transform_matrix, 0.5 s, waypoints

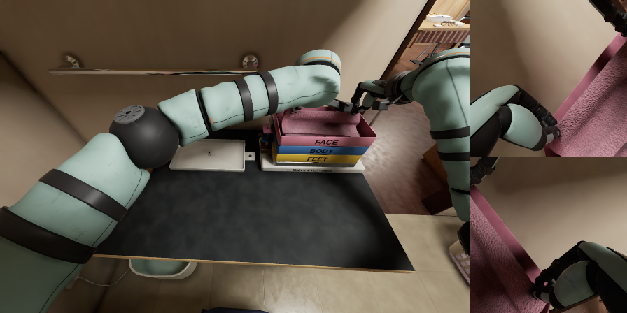R 676 -309 187, 25 0 -97, 96 16 25, 0, tips 14 29 105, 19 42 105, 4 36 101. L 665 -138 187, 25 0 -97, -96 12 -25, 1, tips 11 -36 103, 14 -50 105, 3 -50 103. Base. Head 3 32. Camera 232 3 471, 66 5 -75, 5 -100 -2
right matrix: -0.151 0.956 0.251 0.676 0.988 0.157 0.000 -0.309 -0.039 0.248 -0.968 0.187; gripper: 0.000; thumb: 0.014 0.029 0.105; index: 0.019 0.042 0.105; middle: 0.004 0.036 0.101
left matrix: -0.111 -0.962 0.250 0.665 -0.993 0.116 0.004 -0.138 -0.033 -0.248 -0.968 0.187; gripper: 0.001; thumb: 0.011 -0.036 0.103; index: 0.014 -0.050 0.105; middle: 0.003 -0.050 0.103
base: 0.000 0.000 0.000
head: 0.054 0.559

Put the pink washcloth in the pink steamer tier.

right matrix: -0.152 0.955 0.253 0.698 0.988 0.157 -0.001 -0.309 -0.041 0.250 -0.967 0.150; thumb: 0.016 0.056 0.092; index: 0.014 0.021 0.095
left matrix: -0.111 -0.960 0.258 0.692 -0.993 0.116 0.006 -0.138 -0.035 -0.255 -0.966 0.152; gripper: 0.000; thumb: 0.016 -0.057 0.092; index: 0.016 -0.032 0.098; middle: 0.004 -0.046 0.102
head: 0.054 0.557
